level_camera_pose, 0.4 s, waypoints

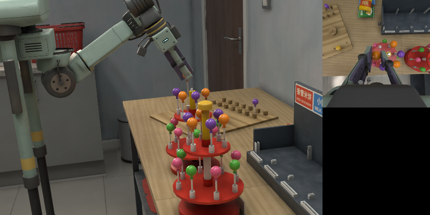R 56 255 1227, 50 87 7, 14 0 -99, 22. Base. Camera 544, -2 28 96, 100 6 0
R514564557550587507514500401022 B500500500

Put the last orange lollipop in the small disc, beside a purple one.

R514566557549587507514500401018
